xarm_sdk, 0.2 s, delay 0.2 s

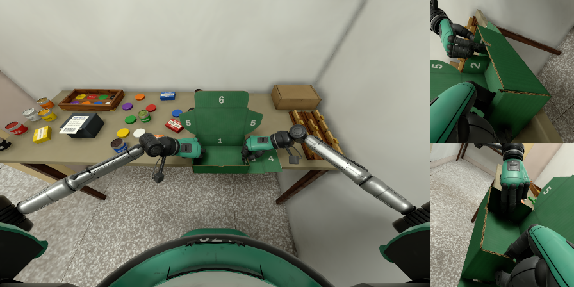R 420 -127 819, -6 28 -96, 22 94 26, 0, tips 12 42 122, 17 52 125, 7 45 62, -10 43 56, -22 42 51. L 446 89 819, 48 -1 -88, 0 100 0, 3, tips 16 -39 122, 23 -58 123, 4 -58 124, -10 -42 60, -21 -40 57. Base. Head 0 49. Camera 107 0 1345, 60 0 -80, 0 -100 0
right.set_servo_cartesian([419.7, -127.5, 819.1, 164.8, -6.9, 168.5])
right.set_gripper_position(0)
right.move_thumb(11.8, 41.7, 122.1)
right.move_index(17.0, 51.6, 125.5)
right.move_middle(6.5, 44.7, 62.4)
right.move_ring(-9.8, 42.6, 56.1)
right.move_little(-21.8, 42.0, 50.8)
left.set_servo_cartesian([446.1, 88.6, 818.9, -179.8, 28.9, 179.9])
left.set_gripper_position(28)
left.move_thumb(15.6, -39.4, 122.3)
left.move_index(23.0, -57.6, 123.4)
left.move_middle(4.1, -57.5, 123.8)
left.move_ring(-9.7, -41.8, 60.2)
left.move_little(-21.1, -40.0, 56.7)
base.move(0.0, 0.0, 0.0)
head.move(0.0, 48.9)

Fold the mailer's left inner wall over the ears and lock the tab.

right.set_servo_cartesian([419.8, -127.8, 817.1, 164.6, -7.2, 168.6])
right.set_gripper_position(4)
right.move_thumb(18.6, 65.8, 110.7)
right.move_index(23.3, 21.2, 109.3)
right.move_middle(6.5, 44.8, 62.3)
right.move_ring(-9.9, 42.7, 56.0)
right.move_little(-21.4, 41.3, 51.0)
left.set_servo_cartesian([446.6, 89.4, 813.4, -180.1, 28.3, 179.8])
left.set_gripper_position(0)
left.move_thumb(21.1, -75.6, 100.3)
left.move_index(20.6, -42.7, 116.6)
left.move_middle(5.2, -40.1, 114.1)
left.move_ring(-10.8, -43.5, 57.5)
left.move_little(-21.4, -41.0, 53.3)
head.move(-0.2, 48.9)
